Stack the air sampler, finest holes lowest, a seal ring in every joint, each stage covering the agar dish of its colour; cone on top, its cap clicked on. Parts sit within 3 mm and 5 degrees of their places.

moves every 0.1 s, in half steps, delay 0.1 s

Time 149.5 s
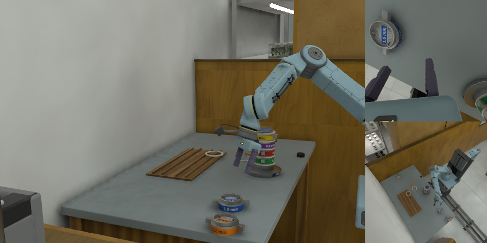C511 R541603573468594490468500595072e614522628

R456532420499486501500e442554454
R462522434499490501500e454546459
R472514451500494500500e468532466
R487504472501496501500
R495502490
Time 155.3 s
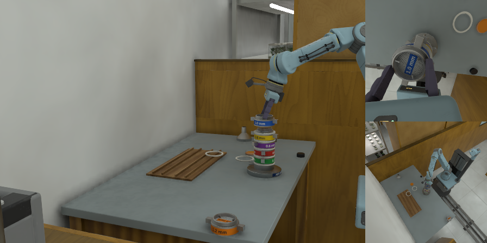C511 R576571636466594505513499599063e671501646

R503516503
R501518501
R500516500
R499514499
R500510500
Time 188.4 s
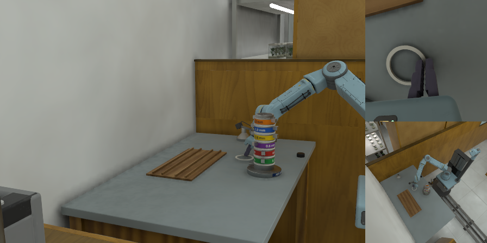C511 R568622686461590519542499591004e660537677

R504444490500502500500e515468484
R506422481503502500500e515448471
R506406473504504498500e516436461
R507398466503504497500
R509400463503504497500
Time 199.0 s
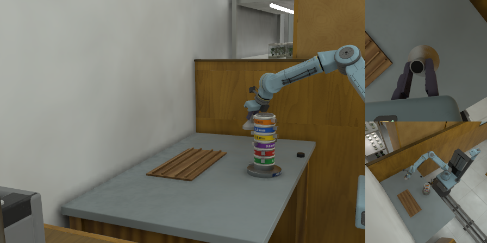C511 R581588720468584545581499559024e668522669

R499438408497486500500e527448455
R499438408499486499500e526452453
R501440409500484500500e524454452
R501438406500484500500e524454446
R501438406500486500500e521458446
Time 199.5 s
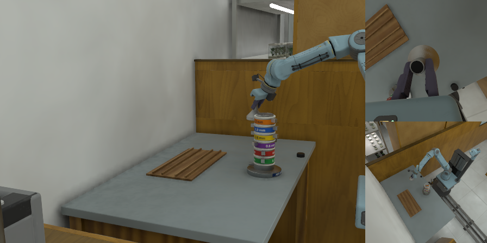C511 R581571695462584540572499569024e675507656

R499440405500486500500
R499444408499486501500
R499444402499486501500
R499448402500486500500
R500454401499486499500
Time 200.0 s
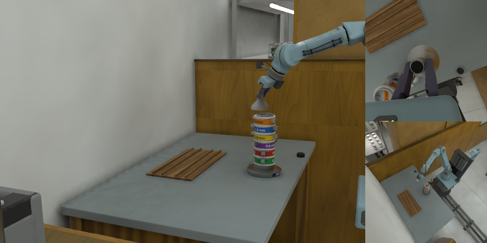C511 R581556669457584534562500578024e681496640

R500460398499488499500e516478450
R500474395500488500500e512480451
R500488398499490501500
R500504416499492501500
R501514442500494500500
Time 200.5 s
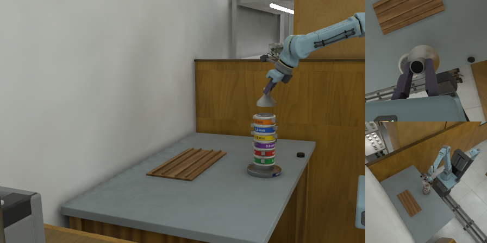C511 R581550642454584530554500584024e685490625

R500512470
hold
hold
hold
R488502486500500500507
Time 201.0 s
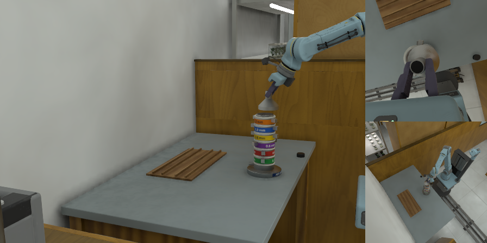C511 R581552636454584529552500585024e684489621

R478506477e476500497
R478510477e476502506
R487514488e484504509
R495516493
R498516496
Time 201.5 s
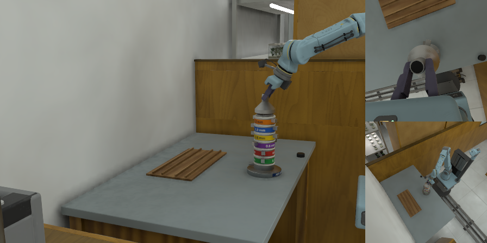C511 R577555632454584529552500585024e679489621

R500512500
R500510500
hold
hold
hold
R500500500500500500514
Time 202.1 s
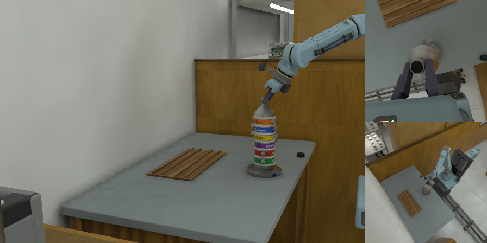C511 R577557632454584529552500585024e679489621

hold
hold
hold
hold
hold
R501484501500500500508
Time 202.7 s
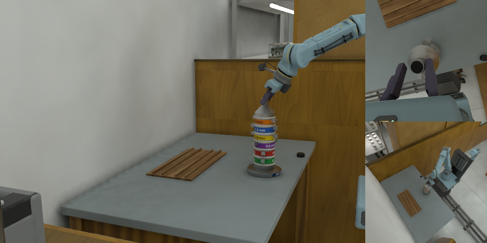C511 R577557632454584529552500585038e678489621

R500468503
R502460504
R502462504
R511462512499500499500
R524466524497502497500
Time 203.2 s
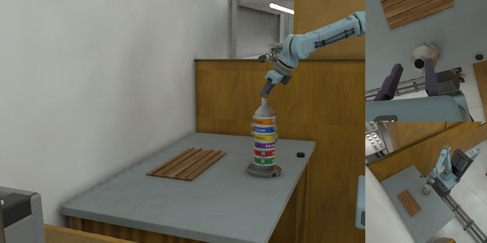C511 R578548633454584529552500585046e681489622

R545480546497504497500
R559500561497504495500
R563522567495506493500
R563538565495506493500
R564550563497506492500
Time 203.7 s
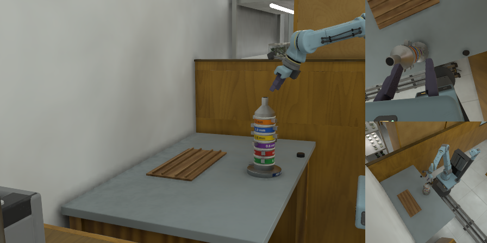C511 R592548647458587527555501583046e693492631

R560558559497506492500
R555566555495508493500
R551570551494508492500
R548574548494508492500
R546578547494506492500e516524539
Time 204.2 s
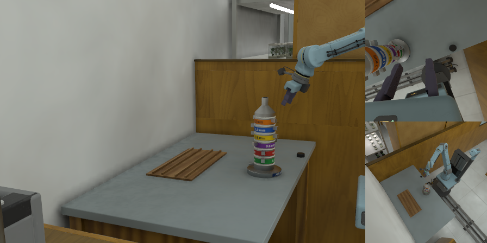C511 R607565662467591526561500579046e702498639

R545580543495506493500e514526542
R542584543495508493500e509528541
R539584538494508492500
R537586536494506492500
R537588536494506495500e502536545
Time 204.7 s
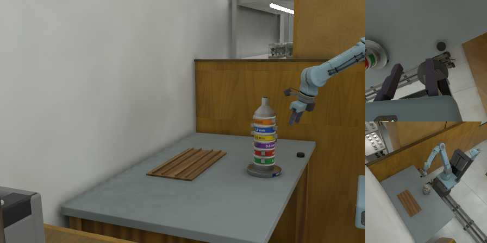C511 R619588674475594522566499575046e705505650

R534588534494506495500e503542548
R533588532495506493500e501546550
R528582528497504495500e501544547
R527568524497504497500e503538538
R521550519497504497500e503530527
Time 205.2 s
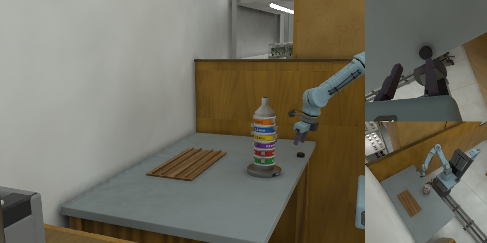C511 R628612683481596519569499572046e705517663

R510524509
R503508503
hold
hold
R500514500
R500528500
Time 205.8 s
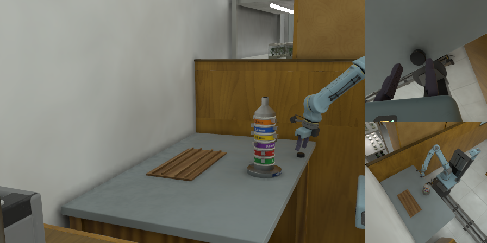C511 R630617684482597518570499571046e706521667

R500530500
R500524500
R500520500e498518514
R500514500
R500506500
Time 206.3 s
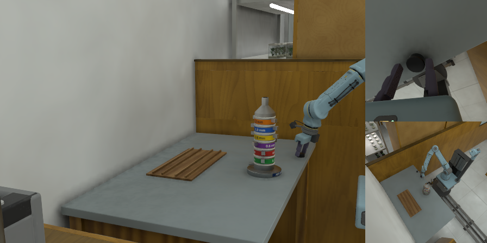C511 R630624685482597518570499571046e704525670

R500502500
hold
hold
R500500500500500500464
hold
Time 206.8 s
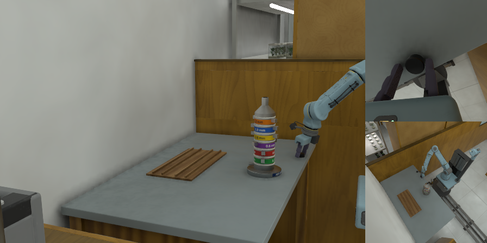C511 R630624685482597519570499571046e704526671

hold
hold
hold
hold
hold
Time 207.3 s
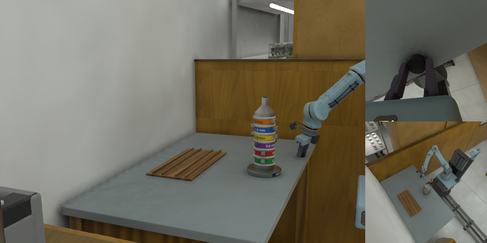C511 R630624685482597519570499571033e704526671

hold
R500490500
R497478500
R487464499500498500500
R474452496e492476482
R457440491500496500500e479472481
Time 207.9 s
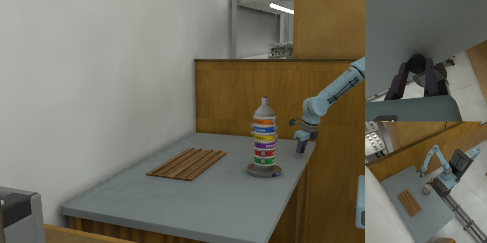C511 R628618684482597518570499572033e704522669

R444428487500496500500e469466478
R438422479500494500500e465466476
R436418475500494500500e465468474
R440420473500494500500e467470473
R440418471500494500500e467470473
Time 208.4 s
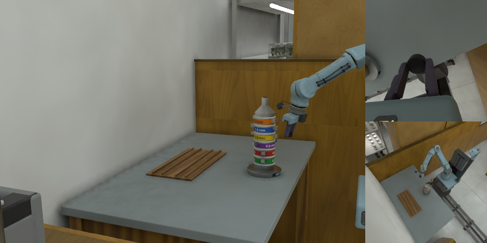C511 R613598679481597517566500575033e696514662

R446418468500494500500e469472472
R446418465500492500500e470472470
R450420460500492500500e469474469
R451420459500494500500e469474469
R455418454500494500500e468474466
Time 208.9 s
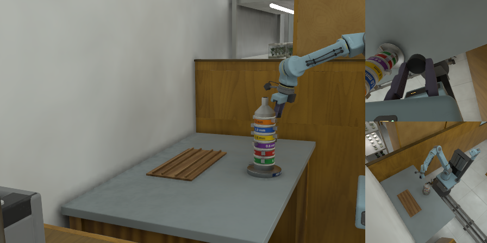C511 R596573668480597516561500579033e686505652

R456418450500492500500e470474465
R459422444500492500500e468476463
R460426440500494500500e469486475
R464430433500494500500e469492483
R466438430500494500500e468498493
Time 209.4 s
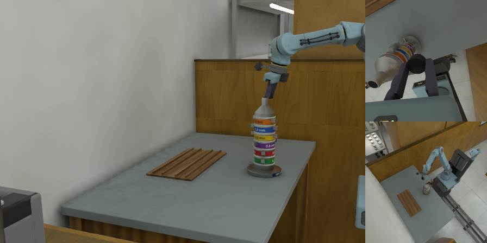C511 R586553654479597515556500583033e679500645

R470452419500496500500e465506503
R473474416500496500500e462510506
R479498430500496500500e467506500
R483516450e474500496
R492514476500498500500
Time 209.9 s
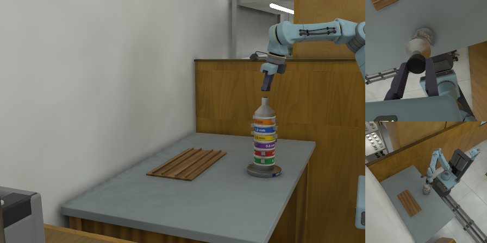C511 R579546634478597514552499585033e670500645

hold
hold
hold
hold
hold
R500514500
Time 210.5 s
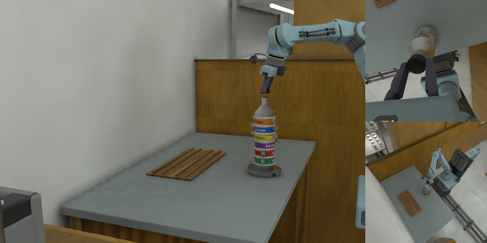C511 R578547632478597514552499586033e669500644

R499524499
R497526500
R500520500
R500516500
R500512500
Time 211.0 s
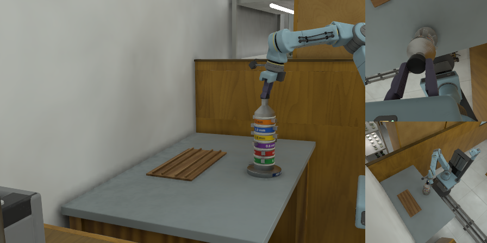C511 R578552632478597514552499586033e668501646

hold
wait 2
R500504500
R500506500
R500510500
R500512500
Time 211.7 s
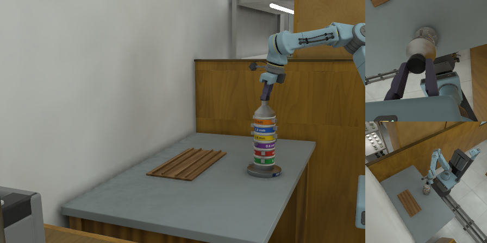C511 R578554632478596514552500586033e668502646

R500514500
R499518501500500497500
R499520501e493510510
R499522501
R499524501
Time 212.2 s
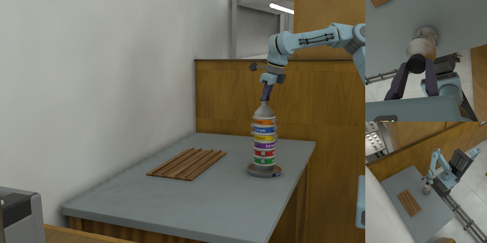C511 R578554632477596513552500586033e668502647

R499528501
R500528503
hold
hold
R499514501
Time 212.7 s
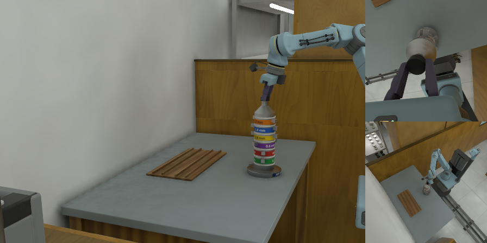C511 R578555632476596513552501586033e668502647

R499504501
R499500501
R501498501
R500496500
R500496500
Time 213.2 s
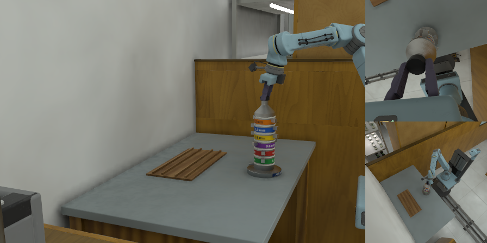C511 R578554632478597514552500586033e668502647

hold
hold
R500500500500500500508
R501502501
R501504501
R500504500
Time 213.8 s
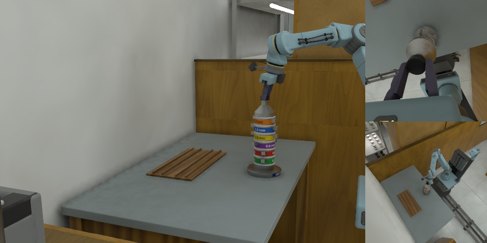C511 R578554632479597514552499586033e668502646

hold
hold
R500502500500500500512
hold
hold
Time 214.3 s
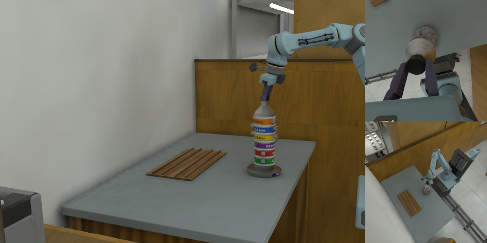C511 R578554632478597514552500586037e668502647

hold
hold
hold
R501480501
R503460503e508492491
R513458498505500507500e523488489
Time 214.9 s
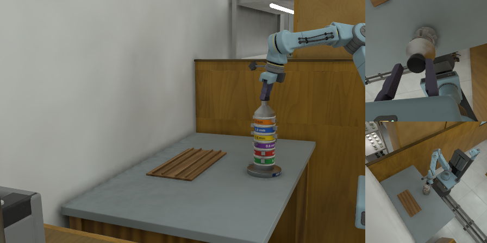C511 R578552633478597514552500586045e668502646

R522466490508500512500
R532464486512500519500
R533460484514500523500
R537456482514500526500
R537458482515500525500e566496492
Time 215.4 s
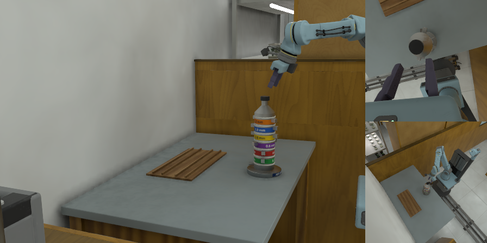C511 R585541629463590523552500586045e681497641

R534470483514500520500
R528484487508500515500
R517494493
hold
hold
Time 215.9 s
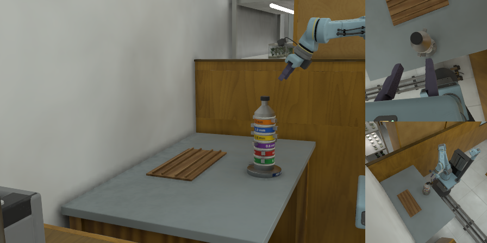C511 R593535626451582529552500586045e694497640

R500500500
hold
hold
hold
hold
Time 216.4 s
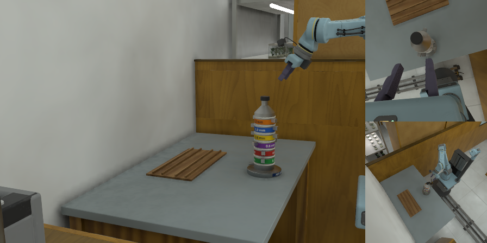C511 R592535626451582529552500586045e694497640

hold
hold
